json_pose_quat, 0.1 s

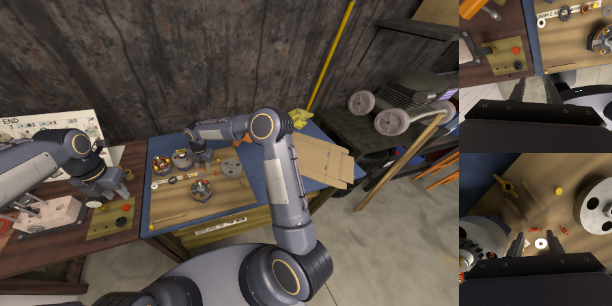R 540 -21 48, 0 0 -100, -55 -84 0, 46. L 373 256 204, 0 0 -100, -26 -97 0, 40. Base. Camera 49 -20 666, 65 -18 -74, -27 -96 0
{"right": {"position": [0.540, -0.021, 0.048], "rotation": [0.001, 0.959, -0.285, 0.000], "gripper": 0.046}, "left": {"position": [0.373, 0.256, 0.204], "rotation": [0.000, -0.991, 0.130, 0.001], "gripper": 0.040}, "base": [0.000, 0.000, 0.000]}

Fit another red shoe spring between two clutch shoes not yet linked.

{"right": {"position": [0.540, -0.020, 0.038], "rotation": [0.001, 0.957, -0.289, 0.000]}}
